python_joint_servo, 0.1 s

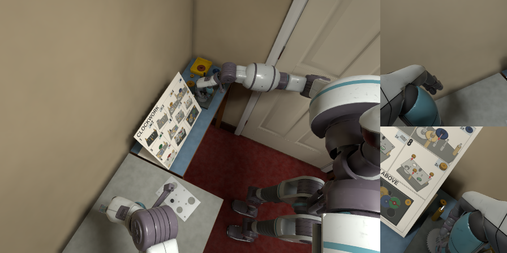R joints -4 48 8 111 40 -59 17, 532 -505 848, 1 2 -100, 100 -8 0, 5, tips 21 39 153, 25 74 155, 9 55 79. L joints 82 66 -67 128 55 -80 61, 595 249 1148, 0 0 -100, -100 0 0, 119, tips 21 14 152, 30 -130 154, 6 -130 154. Torso joints 553. Base. Camera 403 280 1897, 12 -47 -88, -96 -28 2
right.servo_j([-0.067, 0.844, 0.139, 1.931, 0.691, -1.029, 0.303])
right.gripper.move(0.005)
right.move_thumb(0.021, 0.039, 0.153)
right.move_index(0.025, 0.074, 0.155)
right.move_middle(0.009, 0.055, 0.079)
left.servo_j([1.422, 1.148, -1.175, 2.243, 0.958, -1.404, 1.068])
left.gripper.move(0.119)
left.move_thumb(0.021, 0.014, 0.152)
left.move_index(0.030, -0.130, 0.154)
left.move_middle(0.006, -0.130, 0.154)
torso.move(0.553)
base.move(0.000, 0.000, 0.000)

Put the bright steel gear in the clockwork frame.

right.servo_j([-0.069, 0.860, 0.157, 1.956, 0.705, -1.054, 0.314])
right.gripper.move(0.006)
right.move_thumb(0.022, 0.039, 0.153)
right.move_middle(0.009, 0.055, 0.080)
left.servo_j([1.423, 1.148, -1.175, 2.243, 0.958, -1.404, 1.068])
left.move_thumb(0.021, 0.013, 0.152)
